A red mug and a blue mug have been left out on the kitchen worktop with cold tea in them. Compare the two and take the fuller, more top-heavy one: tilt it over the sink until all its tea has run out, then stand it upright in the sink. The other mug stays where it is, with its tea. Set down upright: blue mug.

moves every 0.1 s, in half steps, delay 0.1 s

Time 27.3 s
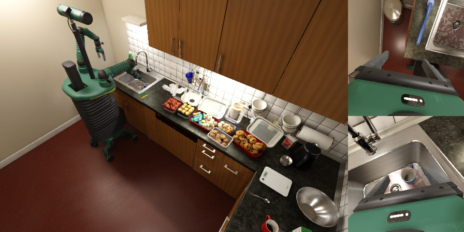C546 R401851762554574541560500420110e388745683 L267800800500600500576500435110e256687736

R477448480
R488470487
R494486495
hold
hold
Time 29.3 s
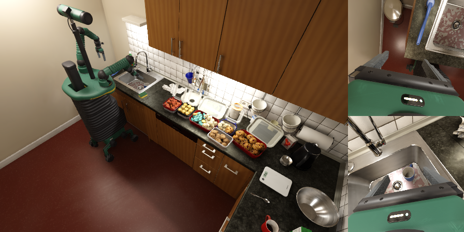C546 R395839758554574540560500420110e388736680 L267800800500600500576500435110e256687736

hold
hold
hold
hold
hold
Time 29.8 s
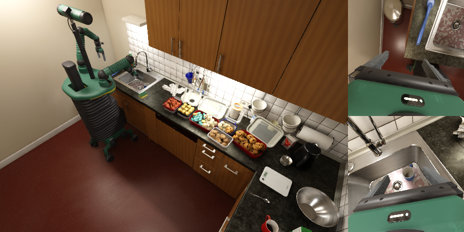C546 R395839758554574540560500420110e388736680 L267800800500600500576500435110e256687736

done
